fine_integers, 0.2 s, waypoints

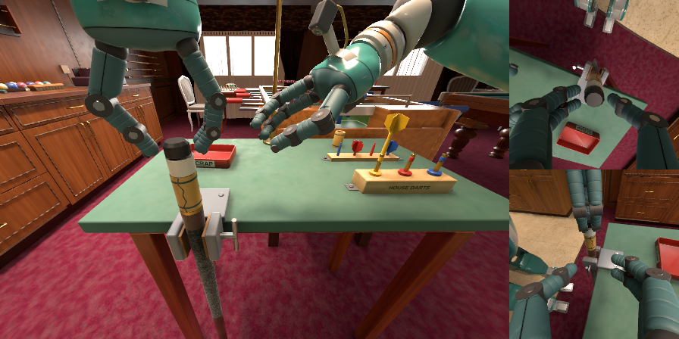R 418 -67 158, -10 81 -57, 99 13 0, 49, tips 0 -34 145, 12 32 147, -12 32 147. L 394 52 162, 1 -1 -100, -21 98 -1, 38, tips 0 28 145, 12 -27 146, -12 -27 146. Base. Head -8 30. Camera 196 -13 229, 86 -12 -49, -14 -99 0
41836,-6744,15823,-15187,-17283,-7949,4922,0,-3386,14520,1151,3247,14678,-1151,3247,14678,39396,5187,16177,-3362,31151,-147,3771,0,2806,14520,1152,-2691,14630,-1152,-2659,14636,0,0,0,-1395,5172

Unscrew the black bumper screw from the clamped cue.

41840,-6754,15822,-15187,-17283,-7950,5011,0,-3452,14528,1152,3279,14652,-1151,3279,14652,39398,5201,16179,-3497,31135,-146,2217,0,1706,14520,1152,-1591,14630,-1151,-1559,14636,-3,12,-1,-1394,5168
